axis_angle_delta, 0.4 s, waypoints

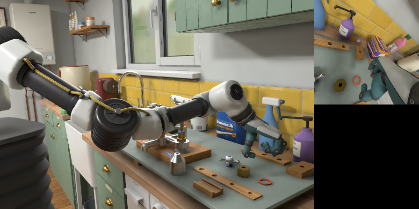R 461 -689 114, 5 -1 -100, 58 -81 3, 29, tips 16 16 107, 16 78 107, 6 43 74, -10 40 66, -22 39 60. Base. Camera -304 -884 416, 79 59 -18, 59 -81 -4

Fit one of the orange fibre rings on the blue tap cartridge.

position: 0.5 -0.2 -0.4; rotation: 0.03 0.02 1.00 2.3; gripper: 3.0; thumb: 0.0 -0.1 0.0; index: 0.0 0.1 0.1; middle: 0.0 0.0 0.0; ring: 0.0 0.0 0.0; little: 0.0 0.0 0.0
base: 0.0 0.0 0.0
